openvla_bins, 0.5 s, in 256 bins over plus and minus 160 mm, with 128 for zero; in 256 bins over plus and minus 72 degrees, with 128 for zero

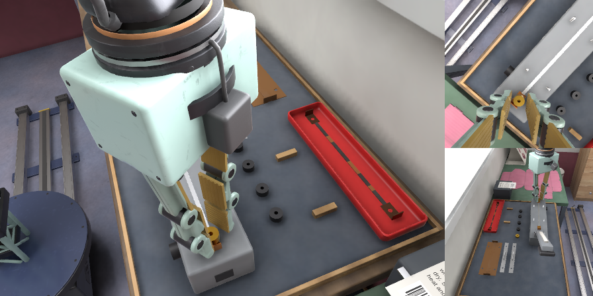R -16 90 413, 11 69 72, 58 -63 51, 28. Camera 1245, -11 -68 -72

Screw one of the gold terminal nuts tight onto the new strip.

128 128 128 128 127 127 0
